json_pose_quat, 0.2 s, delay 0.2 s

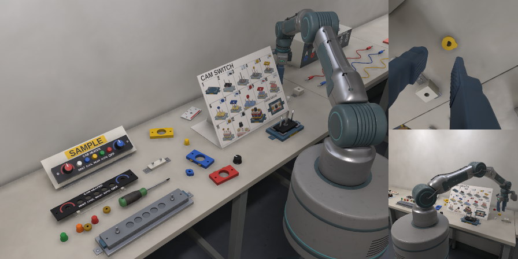R 702 -334 64, 4 -5 -100, 76 -64 7, 39. Base. Camera -496 857 956, 69 -41 -59, -51 -86 0
{"arm": {"position": [0.702, -0.334, 0.064], "rotation": [0.034, 0.906, 0.422, 0.009], "gripper": 0.039}, "base": [0.000, 0.000, 0.000]}

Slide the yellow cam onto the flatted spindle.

{"arm": {"position": [0.720, -0.325, 0.061], "rotation": [0.037, 0.905, 0.423, 0.012]}}
